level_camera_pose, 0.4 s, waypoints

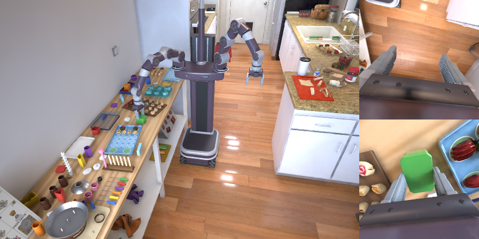R -372 1092 1612, -1 100 0, -50 -1 -87, 58. L 526 861 1641, 0 100 0, 97 0 -22, 94. Base. Camera 1154, -3 58 82, 100 5 0
R407773653499600500450499413058 L632715660500600500597500478094 B500500500

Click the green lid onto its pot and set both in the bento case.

R408778653499600500450499413048 L632715661
